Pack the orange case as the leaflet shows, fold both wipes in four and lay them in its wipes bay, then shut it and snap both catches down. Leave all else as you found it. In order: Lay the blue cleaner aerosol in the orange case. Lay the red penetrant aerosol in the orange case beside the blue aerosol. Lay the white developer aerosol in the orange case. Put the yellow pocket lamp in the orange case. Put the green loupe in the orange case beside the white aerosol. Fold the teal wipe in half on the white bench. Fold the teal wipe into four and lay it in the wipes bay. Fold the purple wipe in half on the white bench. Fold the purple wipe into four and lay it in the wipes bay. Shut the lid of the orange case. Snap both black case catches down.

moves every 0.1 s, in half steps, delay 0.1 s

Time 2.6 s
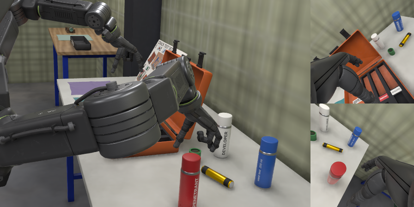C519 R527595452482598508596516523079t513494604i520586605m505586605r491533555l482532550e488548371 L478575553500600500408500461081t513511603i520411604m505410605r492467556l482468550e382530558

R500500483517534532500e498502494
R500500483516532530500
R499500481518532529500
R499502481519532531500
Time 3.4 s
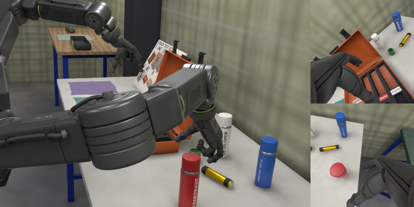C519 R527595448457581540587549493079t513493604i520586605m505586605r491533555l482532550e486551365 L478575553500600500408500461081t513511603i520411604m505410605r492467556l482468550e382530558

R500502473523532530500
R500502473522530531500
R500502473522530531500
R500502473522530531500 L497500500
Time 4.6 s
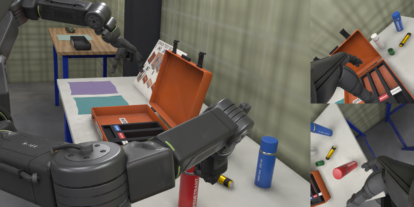C519 R528595436459530586540591487079t513493604i520586605m505586605r491533555l482532550e480564350 L478575553500600500408500461081t513511603i520411604m505410605r492467556l482468550e382530558

R503500473522522536500
R503500473524522537500
R503500473524522537500
R504500475524522537500
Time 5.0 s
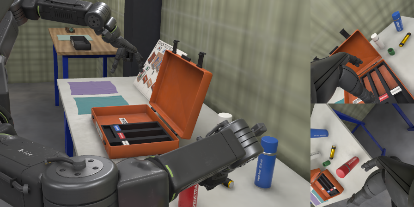C519 R529594432467510594518598496079t513493604i520586605m505586605r491533555l482532550e477567347 L478575553500600500408500461081t513511603i520411604m505410605r492467556l482468550e382530558

R504500475522522538500
R504500475522520538500
R504498475520520539500
R504498478520518539500
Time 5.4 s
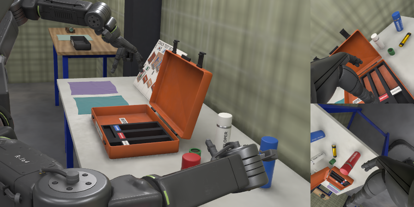C519 R531594428480491597495600508079t513493604i520586605m505586605r491533555l482532550e475570344 L478575553500600500408500461081t513511603i520411604m505410605r492467556l482468550e382530558

R504498478520518539500
R505498479519518541500
R507498478519518541500
R505498479517518542500
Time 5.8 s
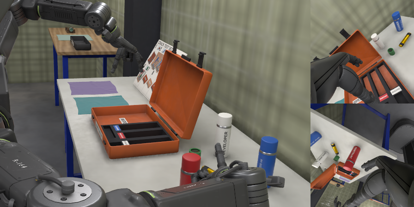C519 R533593424494477597474594521079t513493604i520586605m505586605r491533555l482532550e473573342 L478575553500600500408500461081t513511603i520411604m505410605r492467556l482468550e382530558

R505496479517518542500
R506496481517518542500
R506494481517518542500
R506494481515518543500
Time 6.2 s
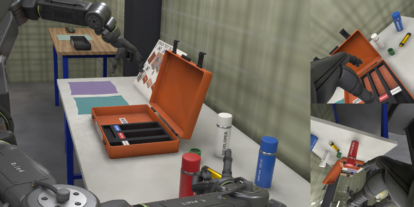C519 R535593421511468594455583534079t513493604i520586605m505586605r491533555l482532550e471574340 L478575553500600500408500461081t513511603i520411604m505410605r492467556l482468550e382530558

R505494482514518541500
R506494484513518542500
R506494484513518542500
R507494483511518544500
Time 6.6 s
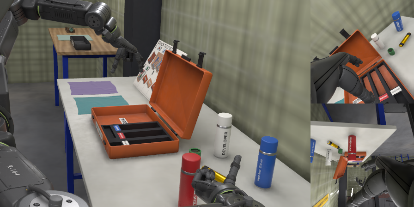C519 R537592417530465589441566546079t513493604i520586605m505586605r491533555l482532550e469576338 L478575553500600500408500461081t513511603i520411604m505410605r492467556l482468550e382530558

R506494484511518544500
R506492484509520545500
R507492485508520543500
R507490485508520543500
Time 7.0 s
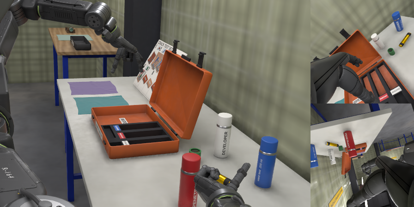C519 R539591414548470583431546556079t513493604i520586605m505586605r491533555l482532550e466576336 L478575553500600500408500461081t513511603i520411604m505410605r492467556l482468550e382530558

R508490487508520543500
R508490487507520544500
R508490487505522543500
R506490488503522542500
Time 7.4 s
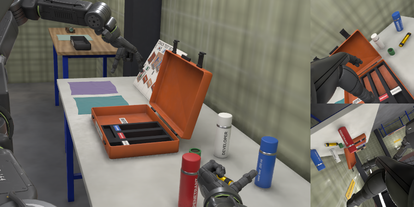C519 R541590412564481575430525566079t513493604i520586605m505586605r491533555l482532550e463576334 L478575553500600500408500461081t513511603i520411604m505410605r492467556l482468550e382530558

R506492491503520539500
R504492492502518535500
R504492495502516528500
R502494496502516523500
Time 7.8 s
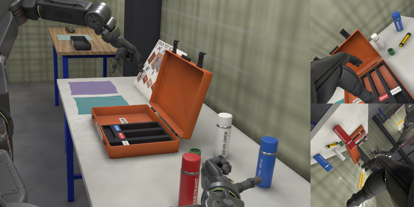C519 R543590410575497566434508575079t513493604i520586605m505586605r491533555l482532550e459576332 L478575553500600500408500461081t513511603i520411604m505410605r492467556l482468550e382530558

R499494498501512516500
hold
hold
hold
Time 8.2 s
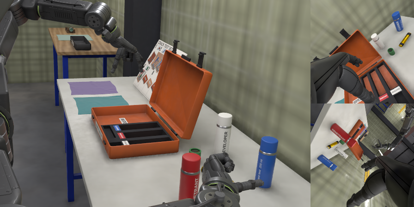C519 R544589409580505560440500580079t513493604i520586605m505586605r491533555l482532550e457576331 L478575553500600500408500461081t513511603i520411604m505410605r492467556l482468550e382530558

hold
hold
hold
R496498501
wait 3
B500501500
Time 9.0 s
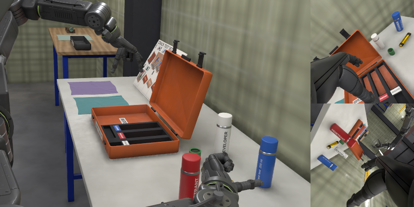C519 R543589409580505560440500580079t513493604i520586605m505586605r491533555l482532550e457576331 L478575553500600500408500461081t513511603i520411604m505410605r492467556l482468550e382530558

B501509502
B502523504
B502538506
B503549508
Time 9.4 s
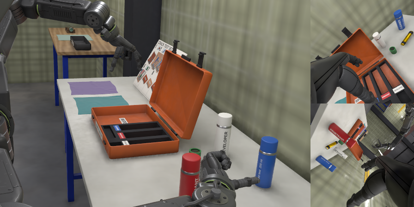C519 R542590415579505561439499579079t513493604i520586605m505586605r491533555l482532550e457576336 L476575558499600501408500460081t513511603i520411604m505410605r492467556l482468550e380530563

B503556510
B503557510
B503553509
B503545507
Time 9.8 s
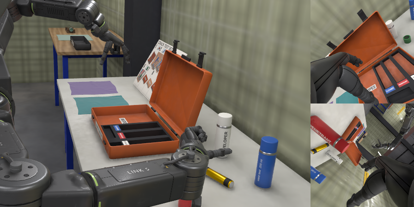C519 R533589447577505563437500577079t513493604i520586605m505586605r491533555l482532550e450576365 L462575588500600500410500457081t513511603i520411604m505410605r492467556l482468550e366530589

B502532505
B501517503
B504505502
B512501501
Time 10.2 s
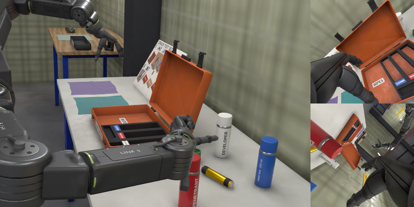C519 R530589457577505564436500577079t513493604i520586605m505586605r491533555l482532550e448576374 L458575598500600499410500456081t513511603i520411604m505410605r492467556l482468550e362530597

B523502501
B534505501
B544506502
B551507502
